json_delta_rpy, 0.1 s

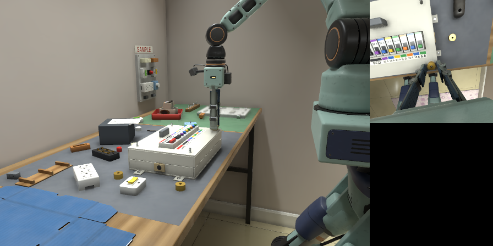R 393 -162 877, 0 1 -100, 11 -99 -1, 33. Base. Camera 157 722 1093, 35 -91 -23, -93 -36 -2

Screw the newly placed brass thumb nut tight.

{"arm": {"grip": 0.08}}
